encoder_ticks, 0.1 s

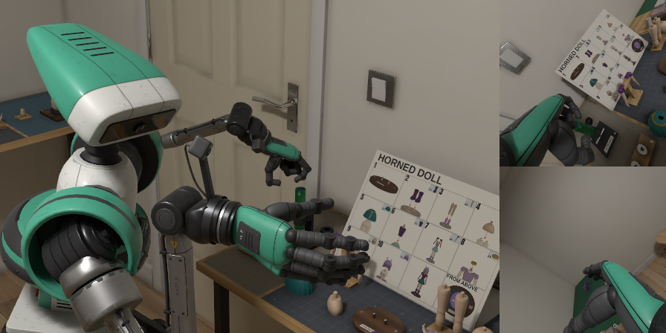R joints 48 35 31 135 22 -96 96, 453 -441 543, 97 24 -3, 24 -97 -5, 96, tips 15 -12 123, 21 106 124, 4 106 125, -13 107 122, -28 104 102. L joints -6 64 29 134 48 -84 37, 444 383 207, 8 9 -99, -97 -21 -10, 20, tips 16 -22 106, 17 -70 107, 6 -44 73, -10 -40 65, -21 -39 59. Torso joints 202. Base. Camera 319 -1278 1003, 2 91 -41, 100 -2 0
2597,2443,2403,3589,2303,953,3146,96,15,-12,123,21,106,124,4,106,125,-13,107,122,-28,104,102,1982,2773,2379,3575,2594,1087,2466,20,16,-22,106,17,-70,107,6,-44,73,-10,-40,65,-21,-39,59,202,0,0,2048

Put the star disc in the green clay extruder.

2594,2441,2404,3590,2303,954,3145,96,15,-12,123,21,106,124,4,106,125,-13,107,122,-28,104,102,1952,2740,2316,3597,2511,1094,2566,20,16,-22,106,17,-72,108,6,-44,74,-10,-40,66,-21,-39,59,203,0,0,2048
